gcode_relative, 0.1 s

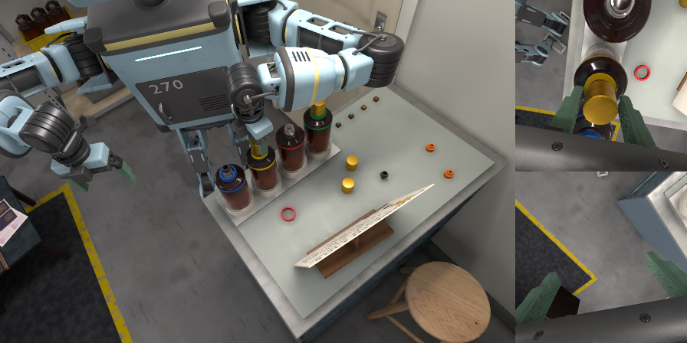R 379 -197 287, 0 0 -100, 0 100 0, 110. L 313 178 238, 0 0 -100, 90 44 0, 45. Base. Camera 811 207 910, -53 -5 -85, 13 98 -14

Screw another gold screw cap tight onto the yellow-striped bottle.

T2 G91 G1 X0.0 Y0.0 Z0.0 A0.0 B0.0 C12.0 S45.0
